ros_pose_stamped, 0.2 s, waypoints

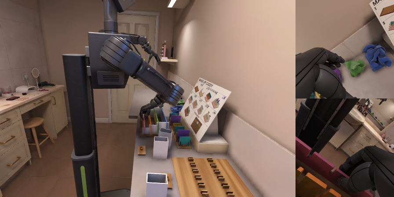R 258 125 63, -12 0 -99, -97 21 12, 0, tips 12 34 104, 21 45 105, 5 46 105, -9 36 47, -18 35 42. L 388 417 417, 0 0 -100, -100 0 0, 81, tips 13 10 103, 18 -89 104, 3 -89 105, -11 -90 102, -24 -88 86. Base. Camera 56 -761 497, 23 93 -30, 97 -23 4
right_pose: {position: {x: 0.2581, y: 0.1246, z: 0.0634}, orientation: {x: 0.628, y: -0.775, z: -0.039, w: 0.048}}
right_gripper: {position: 0.0000}
right_thumb: {thumb_x: 0.0119, thumb_y: 0.0340, thumb_z: 0.1037}
right_index: {index_x: 0.0208, index_y: 0.0454, index_z: 0.1054}
right_middle: {middle_x: 0.0055, middle_y: 0.0455, middle_z: 0.1049}
right_ring: {ring_x: -0.0086, ring_y: 0.0361, ring_z: 0.0471}
right_little: {little_x: -0.0183, little_y: 0.0355, little_z: 0.0424}
left_pose: {position: {x: 0.3877, y: 0.4172, z: 0.4169}, orientation: {x: 0.707, y: -0.707, z: 0.000, w: 0.001}}
left_gripper: {position: 0.0806}
left_thumb: {thumb_x: 0.0126, thumb_y: 0.0103, thumb_z: 0.1033}
left_index: {index_x: 0.0178, index_y: -0.0890, index_z: 0.1043}
left_middle: {middle_x: 0.0033, middle_y: -0.0895, middle_z: 0.1053}
left_ring: {ring_x: -0.0106, ring_y: -0.0901, ring_z: 0.1021}
left_little: {little_x: -0.0237, little_y: -0.0878, little_z: 0.0858}
base: {forward: 0.0000, left: 0.0000, turn_left: 0.000}

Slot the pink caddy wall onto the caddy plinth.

right_pose: {position: {x: 0.2584, y: 0.1247, z: 0.0578}, orientation: {x: 0.628, y: -0.776, z: -0.033, w: 0.056}}
right_gripper: {position: 0.0003}
right_thumb: {thumb_x: 0.0158, thumb_y: 0.0630, thumb_z: 0.0877}
right_index: {index_x: 0.0179, index_y: 0.0352, index_z: 0.1012}
right_middle: {middle_x: 0.0035, middle_y: 0.0277, middle_z: 0.0932}
right_ring: {ring_x: -0.0087, ring_y: 0.0363, ring_z: 0.0470}
right_little: {little_x: -0.0179, little_y: 0.0350, little_z: 0.0428}
left_pose: {position: {x: 0.3876, y: 0.4174, z: 0.4168}, orientation: {x: 0.707, y: -0.707, z: 0.000, w: 0.002}}
